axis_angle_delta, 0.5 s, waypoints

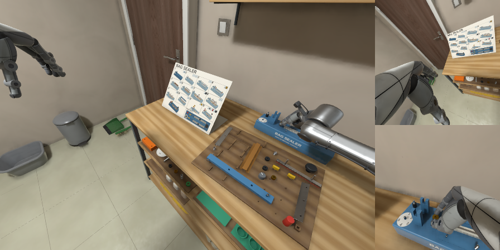R 759 -456 86, 38 36 -85, 73 -68 3, 4, tips 16 36 134, 17 65 135, 7 47 76, -11 44 67. L 473 399 414, 0 0 -100, -100 0 0, 104, tips 9 10 133, 25 -112 135, 6 -113 135, -11 -113 131. Base. Camera 139 5 569, 76 5 -65, 6 -100 0

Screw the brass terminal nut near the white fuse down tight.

right position: 0.0 0.0 0.0; rotation: -0.01 0.00 -1.00 47.0; gripper: 0.0; thumb: 0.1 1.0 -0.3; index: 0.1 -1.0 -0.3; middle: 0.0 0.0 -0.5; ring: 0.0 0.1 -0.4
left position: 0.0 0.0 0.0; rotation: -0.24 -0.97 0.00 0.1
base: 0.0 0.0 0.0
